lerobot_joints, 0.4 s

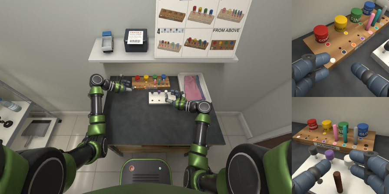R joints 16 -7 109 73 -89 28, 557 -160 113, 83 41 -38, 44 -90 0, 26, tips 0 -22 146, 12 21 147, -12 21 146. L joints 7 14 94 64 -104 40, 628 109 116, 59 -53 -62, -67 -74 0, 29, tips 0 24 145, 12 -22 147, -12 -23 147. Torso joints 595. Base. Head 0 57. Camera 103 0 787, 54 0 -84, 0 -100 0
{"right_j1.pos": 16.4, "right_j2.pos": -6.9, "right_j3.pos": 109.4, "right_j4.pos": 72.8, "right_j5.pos": -88.8, "right_j6.pos": 28.0, "right_grip.pos": 20, "right_thumb_x.pos": 0.0, "right_thumb_y.pos": -21.8, "right_thumb_z.pos": 145.6, "right_index_x.pos": 11.5, "right_index_y.pos": 20.9, "right_index_z.pos": 146.5, "right_middle_x.pos": -11.5, "right_middle_y.pos": 20.9, "right_middle_z.pos": 146.4, "left_j1.pos": 7.2, "left_j2.pos": 14.4, "left_j3.pos": 94.0, "left_j4.pos": 64.5, "left_j5.pos": -103.5, "left_j6.pos": 40.3, "left_grip.pos": 23, "left_thumb_x.pos": 0.0, "left_thumb_y.pos": 23.6, "left_thumb_z.pos": 145.4, "left_index_x.pos": 11.5, "left_index_y.pos": -22.4, "left_index_z.pos": 146.7, "left_middle_x.pos": -11.5, "left_middle_y.pos": -22.9, "left_middle_z.pos": 146.7, "t1.pos": 594.5, "forward.pos": 0.0, "left.pos": 0.0, "turn_left.pos": 0.0, "pan.pos": 0.0, "tilt.pos": 57.3}

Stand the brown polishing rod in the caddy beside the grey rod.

{"right_j1.pos": 15.1, "right_j2.pos": -10.2, "right_j3.pos": 106.9, "right_j4.pos": 72.4, "right_j5.pos": -83.4, "right_j6.pos": 23.6, "right_grip.pos": 19, "right_thumb_x.pos": 0.0, "right_thumb_y.pos": -21.6, "right_thumb_z.pos": 144.9, "right_index_x.pos": 11.5, "right_index_y.pos": 19.9, "right_index_z.pos": 146.5, "right_middle_x.pos": -11.5, "right_middle_y.pos": 20.3, "right_middle_z.pos": 146.4, "left_j1.pos": 7.2, "left_j2.pos": 14.4, "left_j3.pos": 93.8, "left_j4.pos": 64.4, "left_j5.pos": -103.5, "left_j6.pos": 40.3, "left_grip.pos": 23, "left_thumb_x.pos": 0.0, "left_thumb_y.pos": 23.9, "left_thumb_z.pos": 145.5, "left_index_x.pos": 11.5, "left_index_y.pos": -22.7, "left_index_z.pos": 146.8, "left_middle_x.pos": -11.5, "left_middle_y.pos": -22.7, "left_middle_z.pos": 146.8, "t1.pos": 594.6, "forward.pos": -0.1, "left.pos": 0.1, "turn_left.pos": 0.0, "pan.pos": -0.1, "tilt.pos": 57.3}
